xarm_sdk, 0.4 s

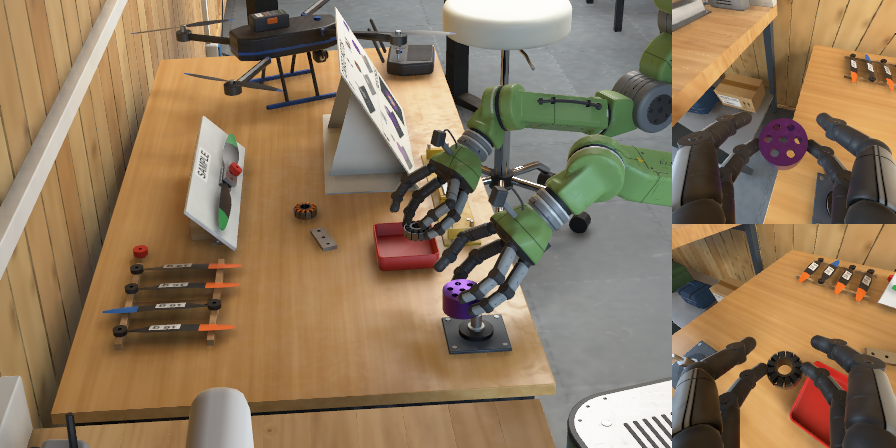R 577 -81 121, 76 28 -59, 34 -94 -1, 60, tips 18 -38 147, 18 38 147, -18 28 150, -18 -28 150. L 618 235 179, 81 3 -59, 3 -100 0, 71, tips 19 44 147, 18 -44 147, -18 -34 150, -18 34 149. Base. Camera 1106 1453 994, -22 -85 -48, -96 27 -4
right.set_servo_cartesian([576.5, -80.7, 120.9, -179.4, -53.8, 19.4])
right.set_gripper_position(405)
right.move_thumb(18.4, -38.2, 146.8)
right.move_index(18.4, 37.9, 146.5)
right.move_middle(-18.4, 28.3, 150.3)
right.move_ring(-18.4, -27.8, 150.3)
left.set_servo_cartesian([618.1, 235.1, 179.1, 179.8, -53.7, 2.1])
left.set_gripper_position(481)
left.move_thumb(18.7, 43.5, 146.8)
left.move_index(18.4, -43.9, 146.9)
left.move_middle(-18.4, -34.2, 149.8)
left.move_ring(-18.4, 33.6, 149.2)
base.move(0.0, 0.0, 0.0)

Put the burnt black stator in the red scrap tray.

right.set_servo_cartesian([587.0, -153.0, 107.9, -180.2, -54.3, 13.0])
right.set_gripper_position(403)
right.move_thumb(18.4, -38.2, 147.1)
right.move_index(18.4, 37.5, 146.8)
right.move_middle(-18.4, 17.2, 148.5)
right.move_ring(-18.4, -16.6, 148.3)
left.set_servo_cartesian([618.1, 235.0, 179.7, 179.8, -53.7, 2.2])
left.set_gripper_position(488)
left.move_thumb(18.7, 43.7, 146.8)
left.move_index(18.4, -44.8, 146.7)
left.move_middle(-18.4, -22.6, 148.2)
left.move_ring(-18.4, 22.0, 147.5)
base.move(0.1, -0.2, 0.0)
